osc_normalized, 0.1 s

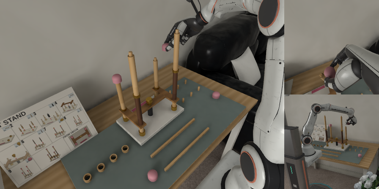R 664 -264 381, 26 65 -71, 82 -54 -19, 21, tips 21 36 176, 22 94 178, 9 64 89, -15 61 79, -31 60 72. Base. Camera 84 351 781, 62 -45 -65, -65 -76 -9

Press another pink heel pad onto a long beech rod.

[0.055, 0.096, -0.017, -0.018, -0.067, 0.051, 0.91, 0.000, 0.000, 0.000, 0.000, 0.000, 0.000, 0.000, 0.000, 0.000, 0.000, 0.000, 0.000, 0.000, 0.000, 0.000, 0.000, 0.000, 0.000]
